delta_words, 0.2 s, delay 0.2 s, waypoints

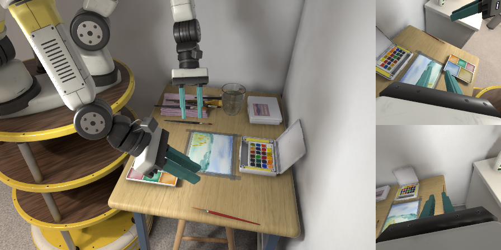R 15 501 462, 79 61 -1, -8 8 -99, 22. L 13 515 720, 6 79 -62, -100 0 -9, 40. Camera 665, 0 61 79, 100 0 0

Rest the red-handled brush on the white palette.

R right 48 down 72 away 5 tipnear 1 cw 5 tipleft 4 L right 1 up 1 away 2 tipaway 0
